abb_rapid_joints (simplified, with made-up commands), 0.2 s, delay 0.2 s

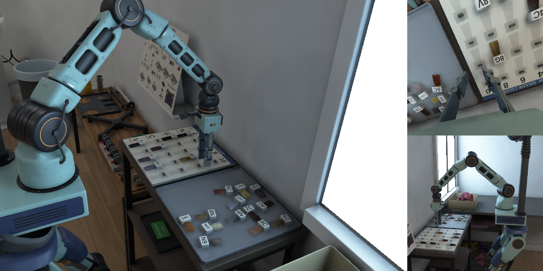R joints -27 45 -24 96 24 45 -1, 548 84 61, -1 0 -100, 14 99 0, 42. Torso joints 360. Base. Camera -31 -864 760, 45 75 -48, 87 -49 5
MoveAbsJ [-26.7,45.0,-24.3,95.7,24.3,45.3,-1.0], v10, fine, tool0;
g_MoveTo 42.1;
Set_torso [360.3];
Set_base [0.0,0.0,0.0];

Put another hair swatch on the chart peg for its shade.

MoveAbsJ [-16.0,46.1,-26.9,95.4,27.4,45.6,-5.6], v300, fine, tool0;
Set_base [0.0,0.1,0.0];
